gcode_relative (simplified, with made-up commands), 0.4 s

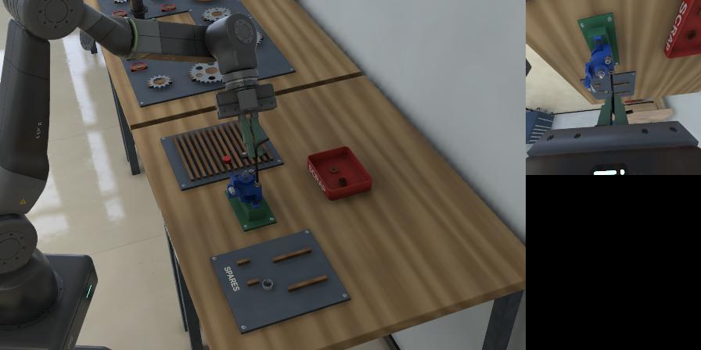R 522 185 145, 21 -60 -78, 94 33 0, 4. Base. Camera 662 -853 941, -9 77 -63, 100 8 -5

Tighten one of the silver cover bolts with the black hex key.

G91 G1 X2.4 Y0.3 Z-0.1 A-0.1 B0.2 C-12.0 S0.2
